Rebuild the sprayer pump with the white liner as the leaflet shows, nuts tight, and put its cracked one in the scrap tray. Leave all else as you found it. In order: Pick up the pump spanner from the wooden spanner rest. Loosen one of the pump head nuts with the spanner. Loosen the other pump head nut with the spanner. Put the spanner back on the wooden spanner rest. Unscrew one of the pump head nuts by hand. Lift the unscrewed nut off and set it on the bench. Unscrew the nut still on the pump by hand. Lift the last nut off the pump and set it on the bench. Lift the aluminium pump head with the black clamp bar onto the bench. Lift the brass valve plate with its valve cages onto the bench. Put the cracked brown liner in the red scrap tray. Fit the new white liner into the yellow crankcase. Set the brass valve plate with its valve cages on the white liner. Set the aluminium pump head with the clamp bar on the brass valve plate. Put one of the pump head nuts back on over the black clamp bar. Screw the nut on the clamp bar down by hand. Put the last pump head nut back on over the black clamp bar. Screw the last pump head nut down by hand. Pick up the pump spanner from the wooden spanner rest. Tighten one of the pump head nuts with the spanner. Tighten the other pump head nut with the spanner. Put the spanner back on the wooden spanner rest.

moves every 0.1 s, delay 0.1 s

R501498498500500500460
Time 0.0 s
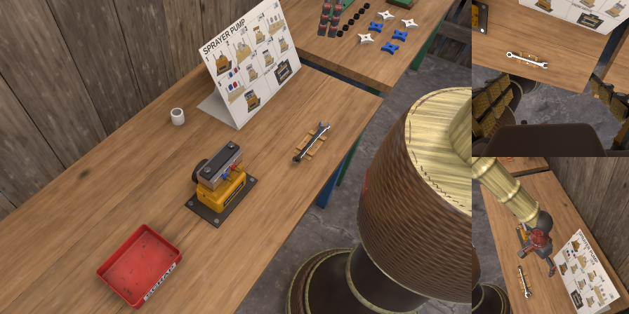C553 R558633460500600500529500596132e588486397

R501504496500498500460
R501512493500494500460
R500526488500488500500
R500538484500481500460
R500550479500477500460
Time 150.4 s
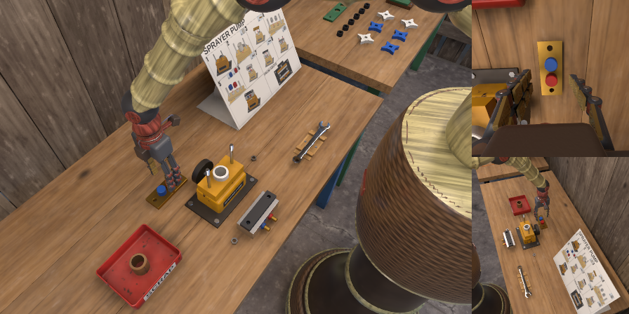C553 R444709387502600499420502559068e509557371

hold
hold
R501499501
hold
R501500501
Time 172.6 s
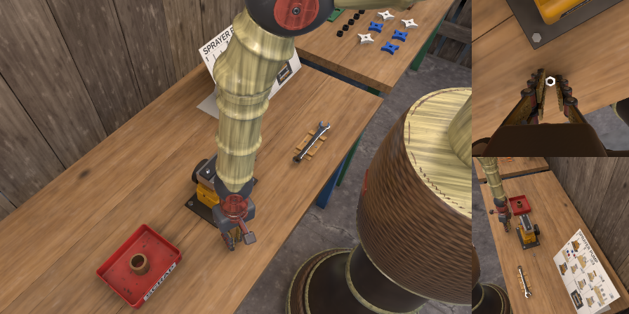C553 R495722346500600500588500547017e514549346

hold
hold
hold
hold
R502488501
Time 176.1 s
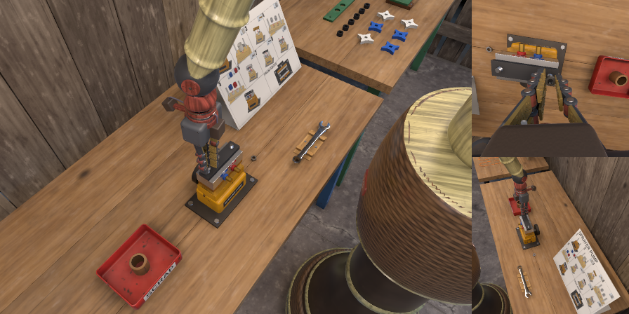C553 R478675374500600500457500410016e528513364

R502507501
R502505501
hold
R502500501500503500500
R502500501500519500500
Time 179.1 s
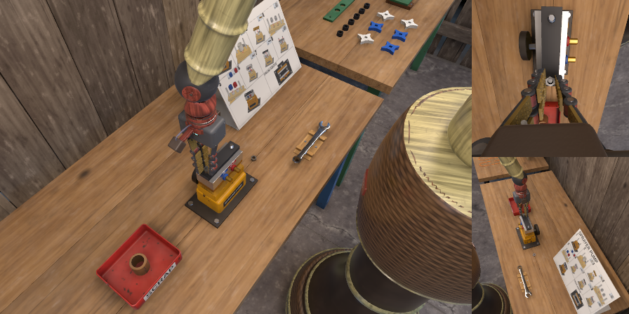C553 R478678374500600501578501437016e527516363

R501499500499561501500
R501499500499558501500
R501499500499539501500
R501499500500518501500
Re491502503
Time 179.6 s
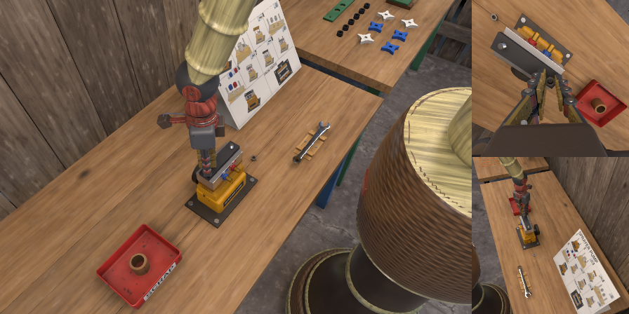C553 R479678374500600500503500400016e528516364

hold
hold
R501499500500500500500
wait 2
R501499501499500500510
R501499501500500500509
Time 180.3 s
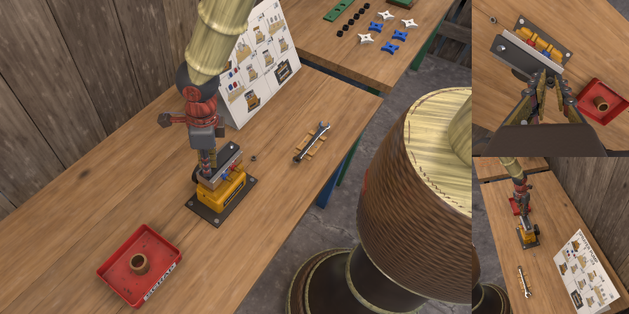C553 R479678374500600501501501400016e527515364

hold
hold
hold
hold
hold
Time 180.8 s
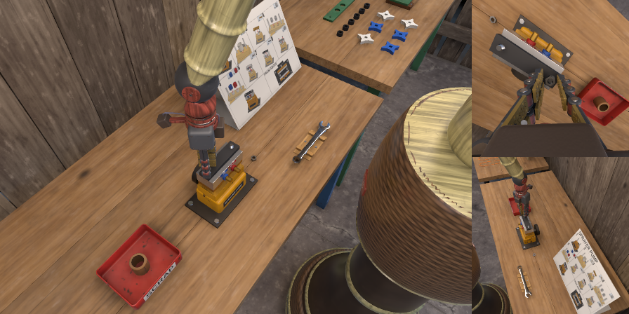C553 R478678374500600501501501400025e527516364

hold
R502498499500475500500
R502497499500451500500
R502497500500437500500
R502497501500437500500
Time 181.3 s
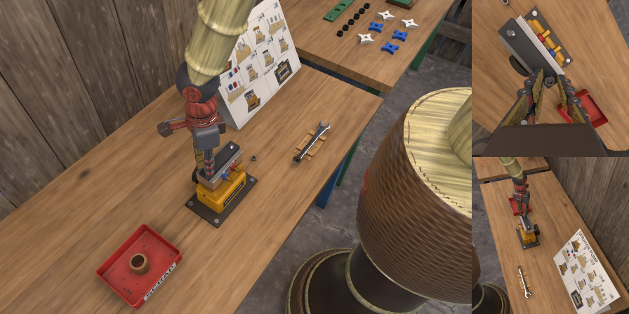C553 R479678374500600501541501409025e527515364

R502498501500437500500
R501498501500437500500
R501498500500436500500
R501498500501436500500
R501499500501437500500
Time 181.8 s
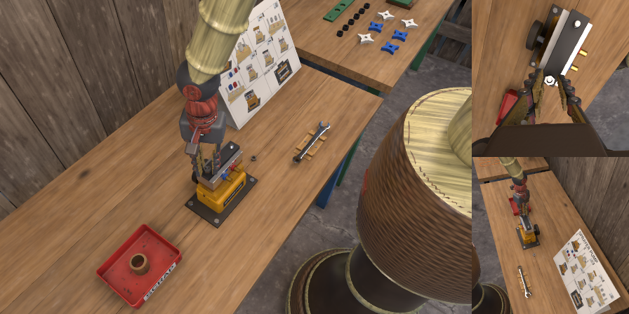C553 R479677374500600500600500495025e527515364

R501499501501437500500
R501498501500436499500
R501498501500436499500
R501498501500437500500
R502499501500437500500
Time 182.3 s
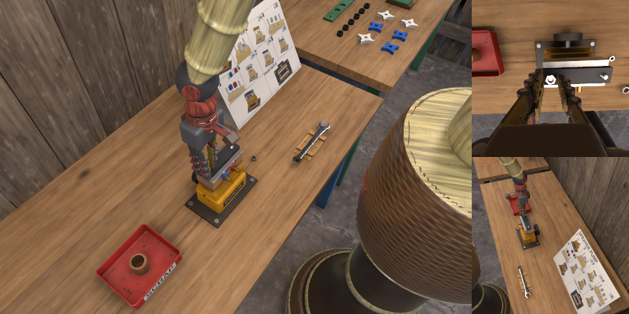C553 R479677374500600500550500587025e527515364

R502498501501437500500
R501498500501436500500
R501498500500436500500
R501499501500436500500
R501499501500437500500
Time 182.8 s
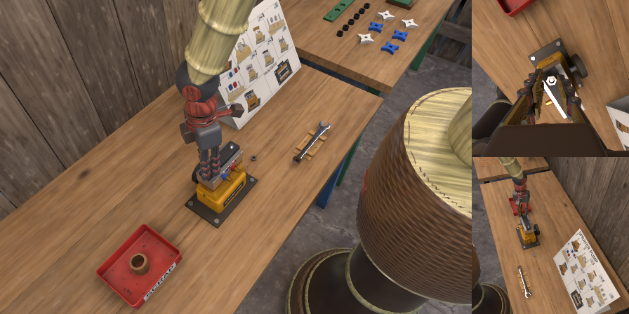C553 R479677374500600500437500577025e528515364

R501498501501437500500
R502498500501437500500
R502498500500436500500
R502499500500436500500
R501498501500440500487
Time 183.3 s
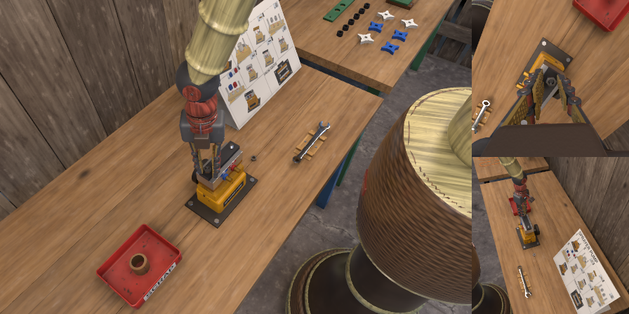C553 R479677374500600500401500490025e528515364

R501499501500460500500
R501498501500482500500
hold
hold
hold
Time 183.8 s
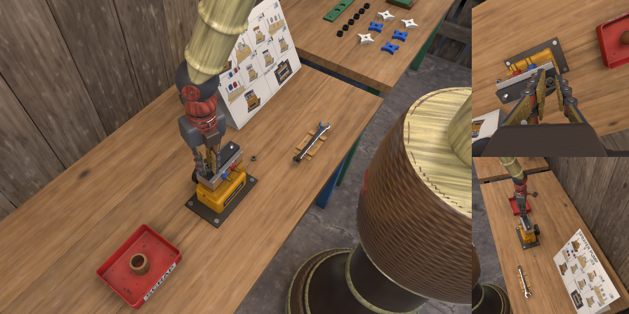C553 R479677374500600500416500446017e528515364

R502498500500504500500
R502498500500524500494
R502498501500547500500
R502499501500561500500
R502499501500563501500
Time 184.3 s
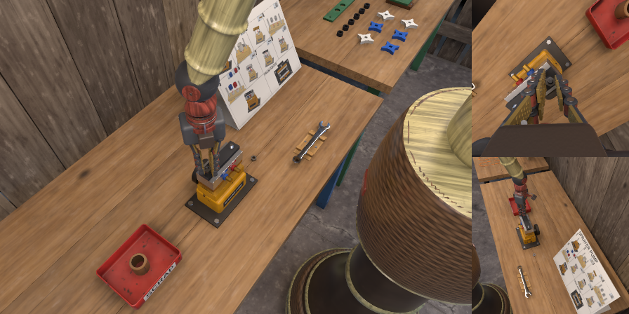C553 R478677374500600500401500485016e528515364

R502498501499563501500
R503498501499563500500
R503498501499564500500
R503499500500564500500
R503499500499564500500
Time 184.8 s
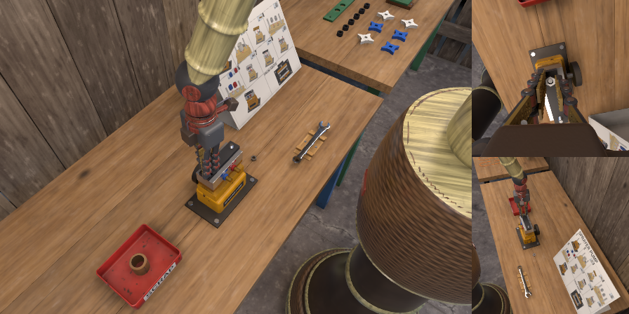C553 R478677374499600501441499581016e528515364

R504499500499563500500
R504499500499563500500
R504499500499563500500
R504499499499564500500
R504499499498564500500
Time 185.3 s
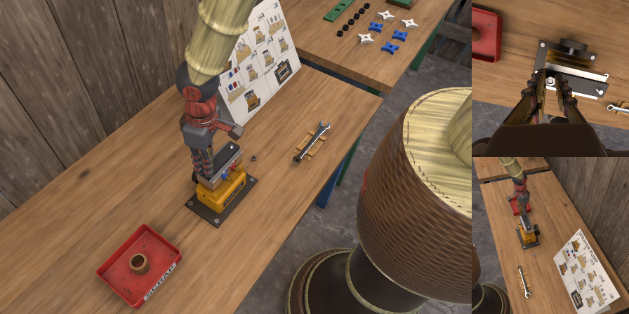C553 R478678374499600501544499590016e528516363

R504499499498564500500
R503499499498563500500
R503499498499563500500
R503499498499563500500
R503499498499564500500
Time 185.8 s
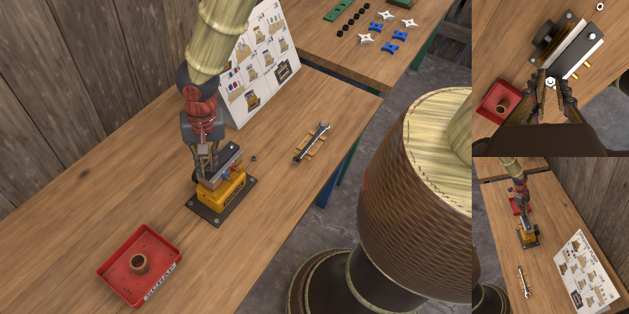C553 R478678374500600501600500501016e528516364

R502499498499564500500
R502498498499563501500
R502498498499563501500
R502498499499564501500
R501498499499560500510
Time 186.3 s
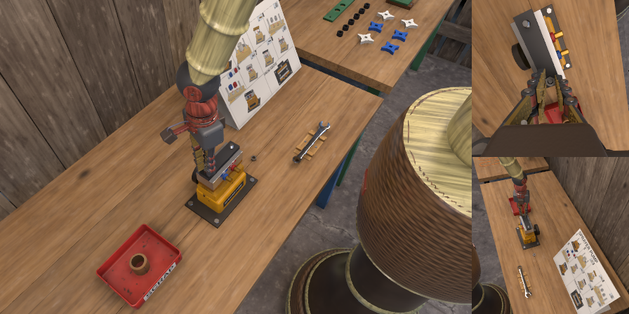C553 R479678374500600501547501412016e528516363

R501498499499540500509
R501498499499518500500
hold
hold
hold
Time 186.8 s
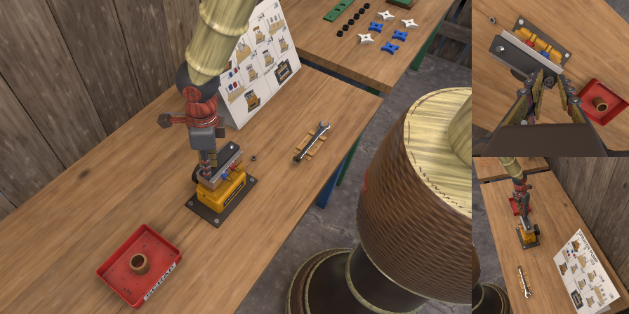C553 R479678373500600500501500400025e528516363

hold
hold
hold
R502499501500476500500
R502499501500451500500
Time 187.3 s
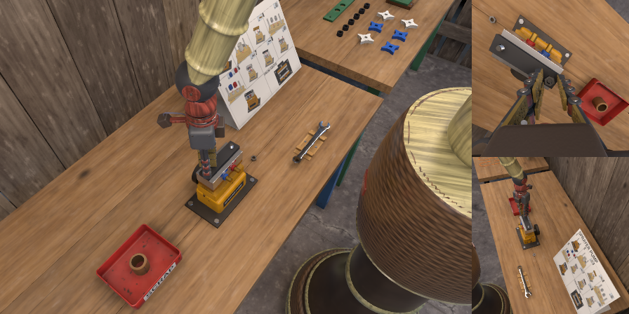C553 R479678374500600500511500401025e528516364

R501499502501437500500
R501498501501437500500
R501498501500436500500
R502498500500436500500
R501498501500436500500
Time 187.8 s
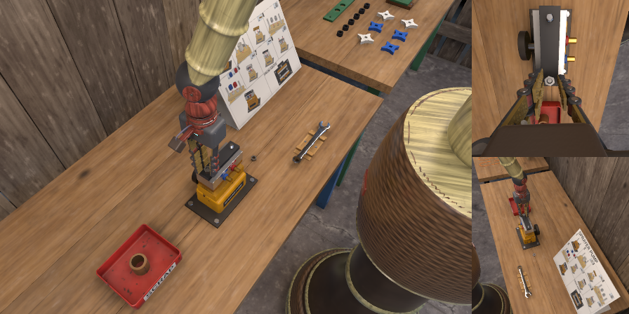C553 R479678374500600500589500454025e528516363

R502498501500436500500
R501498501500436500500
R501499501501437500500
R501498500501437500500
R502498500501436500500
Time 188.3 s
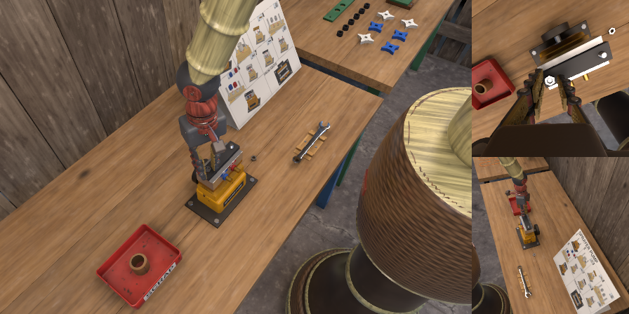C553 R479678374499600501581500558025e528516364

R502498501500436500500
R501499501500436499500
R501498501500436499500
R501498500501436500500
R502498501501436500500
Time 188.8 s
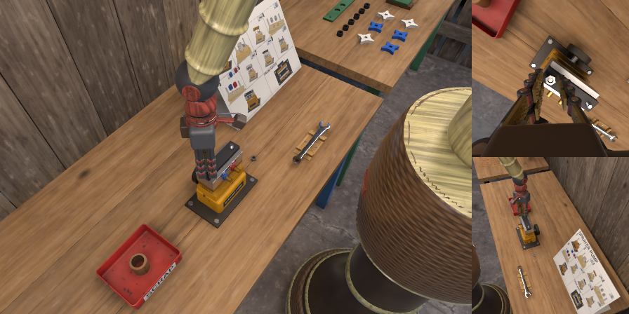C553 R479678374500600500474500597025e528516364

R502499500500436500500
R501498501500436500500
R501499501500437500500
R501498501501437500500
R501498500501436500500
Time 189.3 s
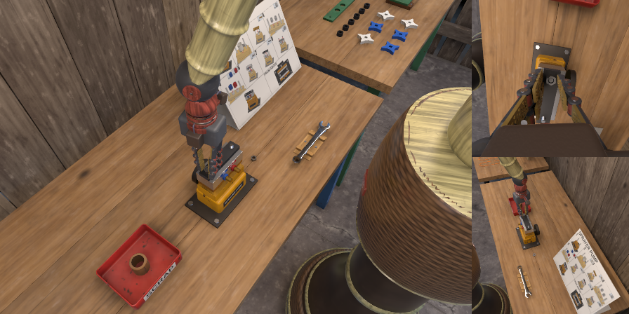C553 R479678374500600500405500531025e528516364

R501498500500436500500
R501499501500440500487
R501499501500460500500
R502498501500481500500
R502498500
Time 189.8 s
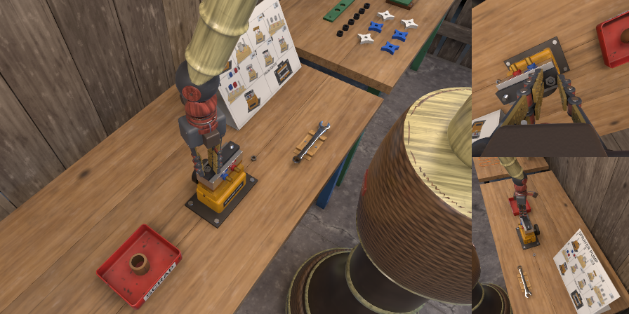C553 R479678374500600500417500445025e528516364

hold
hold
R502498501500505500500
R502498501500525500500
R502498501500547500494
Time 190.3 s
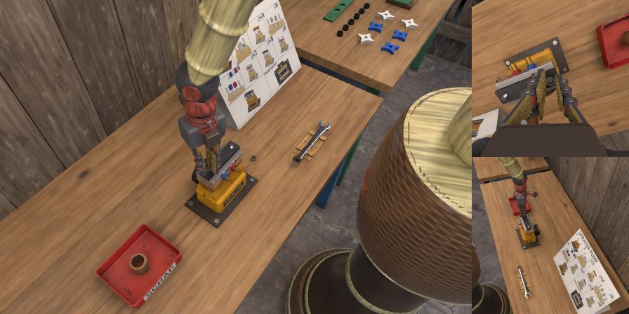C553 R479678374500600500415500447016e528516364

R502498501500561500500
R502498501499564501500
R502498501499564501500
R503498501499565500500
R503498501500565499500
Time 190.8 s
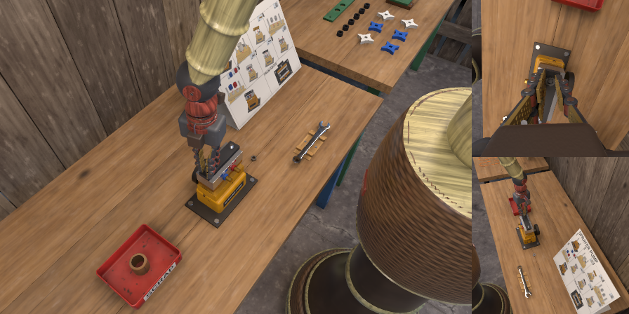C553 R478678374499600500411499545016e529516364

R503498501500565500500
R503498501499564500500
R503498501499564500500
R503498501499564500500
R504498500499565500500
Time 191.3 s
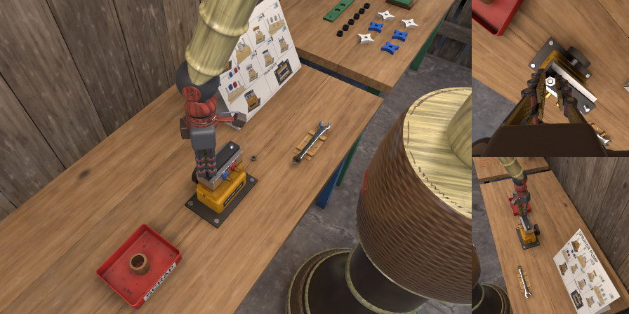C553 R478678374499600501500499600016e529516364

R504498500499565500500
R503498500499565500500
R503498500499564500500
R503498500499564500500
R503498500499565500500
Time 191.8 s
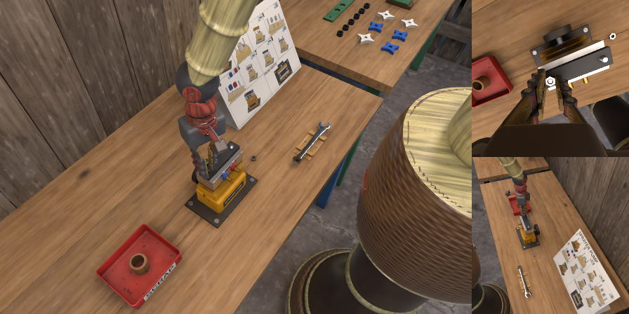C553 R478678374499600501589500545016e529516363

R503498499499565500500
R503498499499565501500
R502498499499564501500
R502498500499564501500
R502498500499564500500
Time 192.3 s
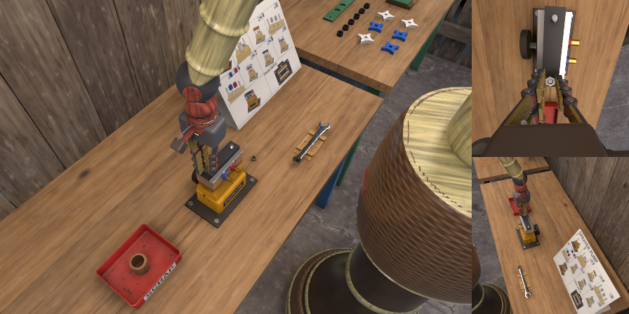C553 R479678374500600501581501441016e529516363

R502498500499565500500
R502498500499561500510
R502498500499541501509
R502498500500518500500
R501498500500504500500
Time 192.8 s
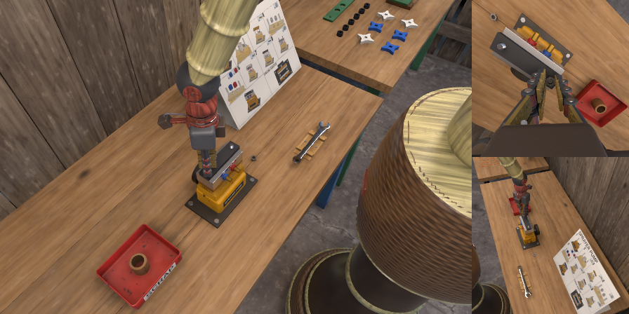C553 R479678374499600500502500400016e529517364

hold
R501498501
hold
hold
hold
hold
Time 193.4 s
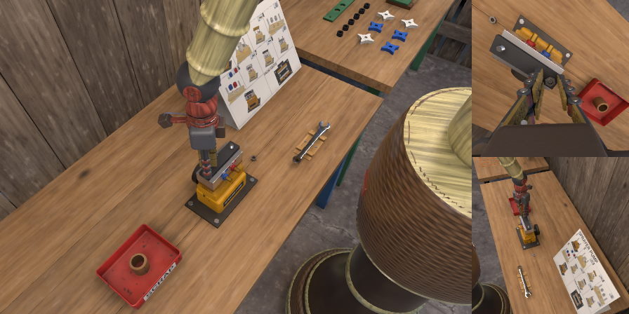C553 R479678374500600500501500400025e529517363

hold
R501499500500476500500
R501499500500452500500
R501498500500438500500
R501498500500437500500
R501498501501436500500
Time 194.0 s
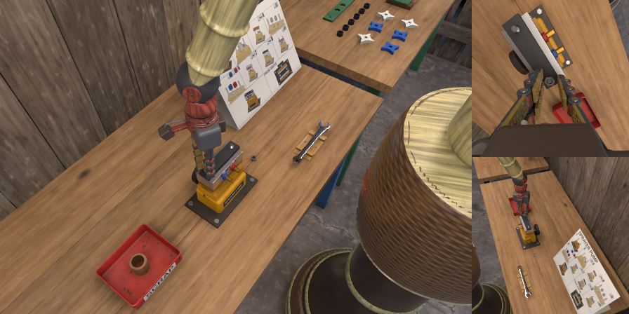C553 R479678374500600500551500414025e529517363

R501498501501436500500
R501498501500437500500
R501498500500437500500
R502499501500437500500
R502498501501436500500
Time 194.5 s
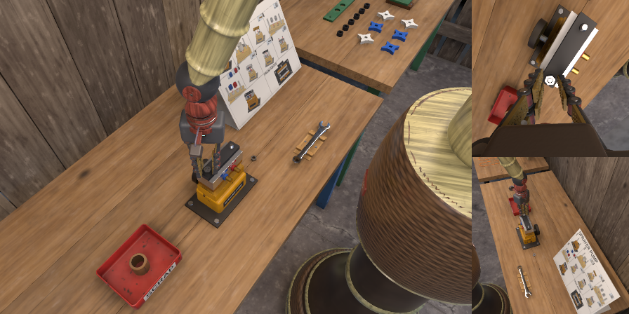C553 R478678374499600500600500506025e529517363

R502499501501436499500
R501498500501436500500
R501499500500437500500
R501498501500437500500
R501498501500437499500
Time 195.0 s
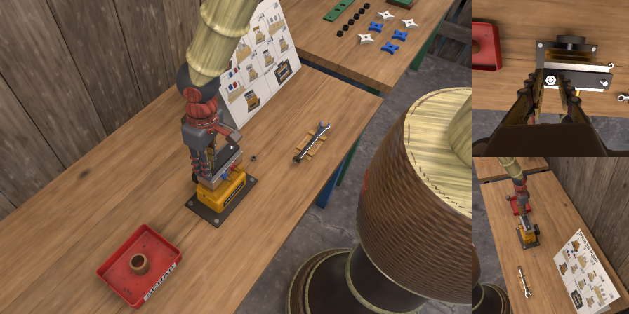C553 R479678374499600500540500592025e529517363

R501498501501436500500
R501498501501436500500
R502499500500437500500
R501498500500437500500
R502499501500437500500
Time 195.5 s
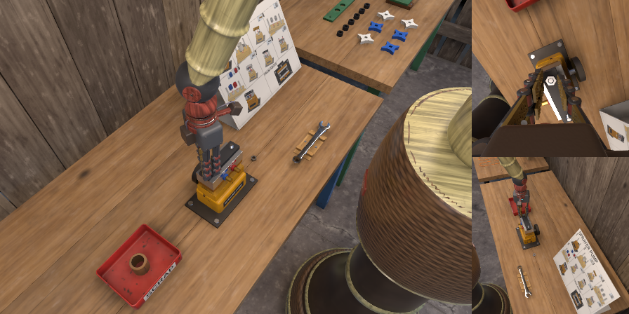C553 R478678374500600500437500578025e529517363

R501498501501436500500
R501498501501436500500
R501498500501437500500
R501498500500441500487
R502499500500460500500
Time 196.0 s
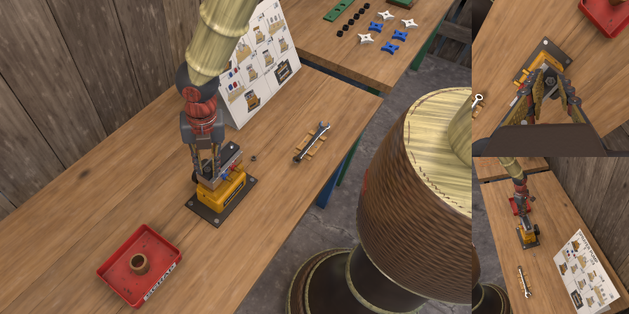C553 R478678374500600501402500480025e529517363

R501498501500481500500
hold
R501498501
hold
R501499501500504500500
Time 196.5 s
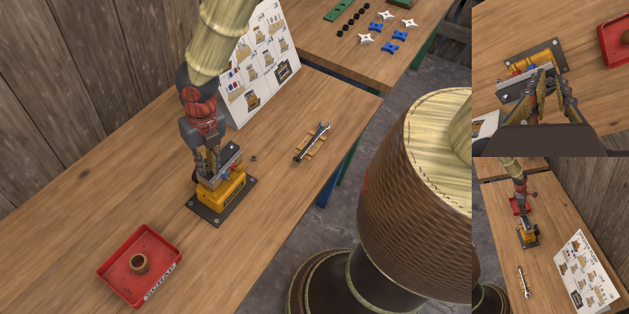C553 R479678374500600500416500446017e529517363

R501499501500525500500
R501499501499547501494
R502499501499560501500
R502499501499563501500
R502499501500564500500
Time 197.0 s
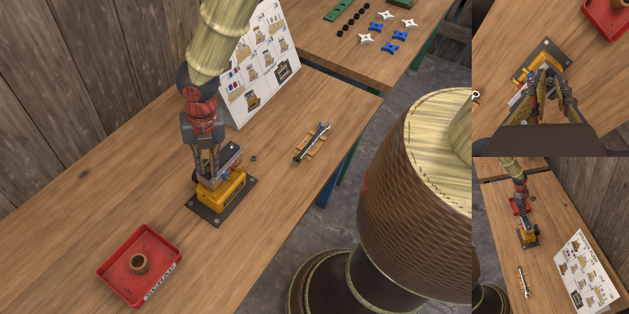C553 R478678374499600500400499506016e529517364

R502499501500564500500
R502499500499563500500
R502499500499563500500
R503499500499563500500
R503499500499564500500
